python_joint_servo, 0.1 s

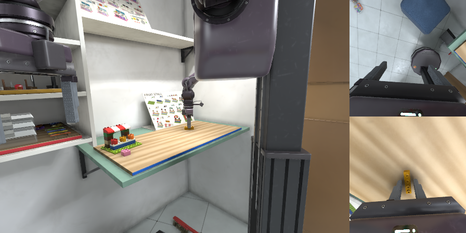R joints 93 109 -127 99 -56 -6 67, 222 -559 41, 0 0 -100, -20 98 0, 30. L joints -9 114 6 129 -71 16 135, 347 350 260, 0 0 -100, 0 -100 0, 110. Torso joints 803. Base. Camera 100 560 308, 19 -97 -17, -98 -19 -4
right.servo_j([1.618, 1.896, -2.222, 1.721, -0.971, -0.101, 1.169])
right.gripper.move(0.030)
left.servo_j([-0.161, 1.998, 0.102, 2.260, -1.238, 0.276, 2.363])
left.gripper.move(0.110)
torso.move(0.803)
base.move(0.000, 0.000, 0.000)

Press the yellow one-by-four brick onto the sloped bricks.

right.servo_j([1.614, 1.882, -2.247, 1.710, -0.940, -0.096, 1.174])
left.servo_j([-0.159, 1.997, 0.100, 2.260, -1.239, 0.276, 2.363])
